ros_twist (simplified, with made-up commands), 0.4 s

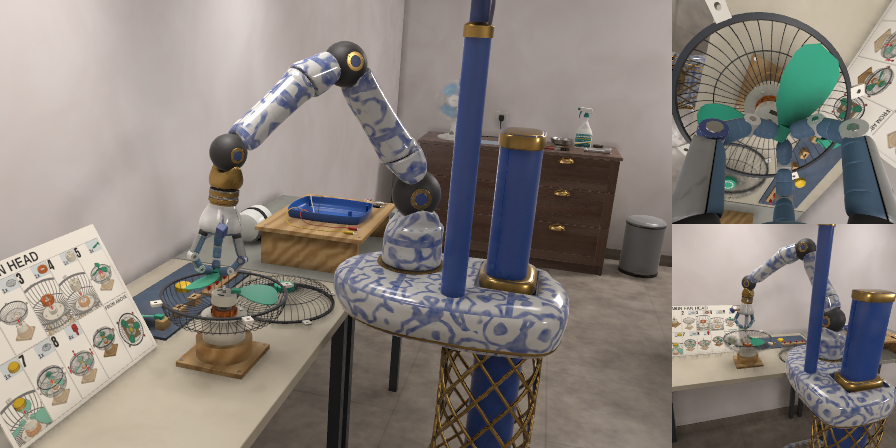R 404 330 190, 8 8 -99, 100 -6 7, 15, tips 0 -16 132, 14 8 132, -13 8 132. Base. Camera -200 1497 682, 28 -92 -28, -95 -30 4

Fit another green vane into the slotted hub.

twist: {linear: {x: -0.006, y: 0.008, z: -0.052}, angular: {x: -0.03, y: 0.02, z: 0.03}}
gripper: {position: 0.001}
thumb: {thumb_x: 0.000, thumb_y: 0.000, thumb_z: 0.000}
index: {index_x: 0.000, index_y: 0.000, index_z: 0.000}
middle: {middle_x: 0.000, middle_y: 0.000, middle_z: 0.000}
cmd_vel: {linear: {x: 0.000, y: 0.000}, angular: {z: 0.000}}
